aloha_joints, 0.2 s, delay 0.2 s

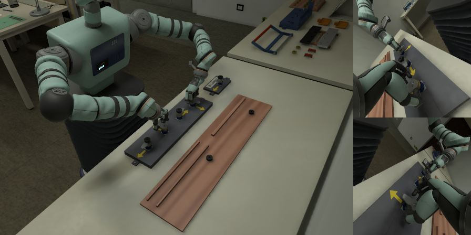R joints 97 58 -99 116 106 -32 -13, 424 -51 36, 2 0 -100, 0 100 0, 16, tips 13 19 91, 14 59 92, 5 37 58. L joints 49 63 -41 115 113 -76 -16, 434 160 36, 0 1 -100, -4 100 1, 19, tips 14 -17 91, 14 -61 92, 5 -36 59. Torso joints 180. Base. Camera 991 -681 795, -47 60 -65, 81 58 -5
[0.848, 1.102, -0.714, 2.007, 1.980, -1.327, -0.286, 0.23, 0.014, -0.017, 0.091, 0.014, -0.061, 0.092, 0.005, -0.036, 0.059, 1.698, 1.011, -1.735, 2.024, 1.850, -0.566, -0.218, 0.20, 0.013, 0.019, 0.091, 0.014, 0.059, 0.092, 0.005, 0.037, 0.058, 0.180, 0.000, 0.000, 0.000]

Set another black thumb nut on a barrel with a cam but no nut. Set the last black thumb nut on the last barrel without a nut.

[0.859, 1.112, -0.711, 2.015, 1.995, -1.333, -0.275, 0.23, 0.013, -0.018, 0.091, 0.013, -0.061, 0.092, 0.005, -0.036, 0.062, 1.711, 1.021, -1.731, 2.036, 1.862, -0.575, -0.212, 0.21, 0.013, 0.019, 0.091, 0.014, 0.059, 0.092, 0.005, 0.037, 0.062, 0.180, 0.000, 0.000, 0.000]
